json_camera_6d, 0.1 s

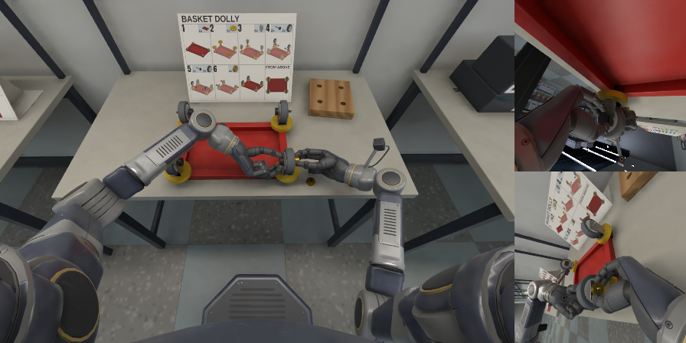R 123 -32 629, -100 2 -3, -4 -52 86, 20, tips 14 31 124, 24 65 125, 6 66 125, -10 41 62, -21 40 56. L 61 -30 630, 100 -3 2, -3 -92 -40, 18, tips 15 -29 124, 24 -62 125, 6 -62 125, -10 -43 56, -22 -42 51. Base. Head 0 57. Camera 599, 0 -54 -84
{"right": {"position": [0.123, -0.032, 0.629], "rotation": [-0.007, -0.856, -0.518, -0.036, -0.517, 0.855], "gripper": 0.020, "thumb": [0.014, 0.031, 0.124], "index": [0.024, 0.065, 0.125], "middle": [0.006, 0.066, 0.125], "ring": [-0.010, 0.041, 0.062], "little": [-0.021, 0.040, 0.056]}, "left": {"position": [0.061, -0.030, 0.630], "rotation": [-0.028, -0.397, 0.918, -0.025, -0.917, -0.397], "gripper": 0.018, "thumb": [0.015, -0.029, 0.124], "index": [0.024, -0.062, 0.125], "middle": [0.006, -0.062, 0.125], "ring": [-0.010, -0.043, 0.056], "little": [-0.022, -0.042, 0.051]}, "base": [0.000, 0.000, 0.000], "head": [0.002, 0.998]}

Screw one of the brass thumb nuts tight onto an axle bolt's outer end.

{"right": {"position": [0.123, -0.031, 0.630], "rotation": [-0.026, -0.995, -0.098, -0.032, -0.097, 0.995], "gripper": 0.005, "thumb": [0.016, 0.041, 0.121], "index": [0.023, 0.060, 0.124], "middle": [0.006, 0.059, 0.122], "ring": [-0.011, 0.041, 0.059], "little": [-0.020, 0.041, 0.054]}, "left": {"position": [0.062, -0.030, 0.630], "rotation": [-0.034, -0.753, 0.658, -0.009, -0.658, -0.753], "gripper": 0.003, "thumb": [0.017, -0.047, 0.119], "index": [0.022, -0.055, 0.123], "middle": [0.006, -0.056, 0.123], "ring": [-0.010, -0.043, 0.056], "little": [-0.021, -0.042, 0.051]}, "base": [0.000, 0.000, 0.000], "head": [0.002, 0.997]}
